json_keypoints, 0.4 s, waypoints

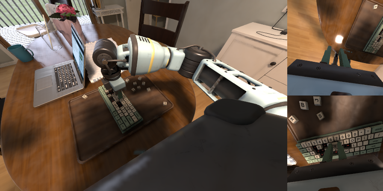R 521 -70 61, 0 0 -100, -99 -11 0, 17. L 406 263 259, -1 0 -100, 11 -99 0, 25. Base. Camera 212 -36 429, 53 -29 -79, -48 -88 0
{"right": {"points": [520.7, -70.2, 181.2, 538.9, -68.0, 61.3, 502.5, -72.1, 61.2]}, "left": {"points": [407.1, 263.3, 379.3, 408.2, 240.4, 259.3, 403.0, 285.6, 259.3]}, "base": [0.0, 0.0, 0.000]}

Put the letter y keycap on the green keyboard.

{"right": {"points": [520.8, -70.3, 172.2, 546.5, -67.2, 52.2, 495.1, -73.1, 52.2]}, "left": {"points": [407.3, 263.1, 379.4, 408.4, 240.2, 259.5, 403.2, 285.3, 259.4]}, "base": [0.0, -0.1, 0.000]}
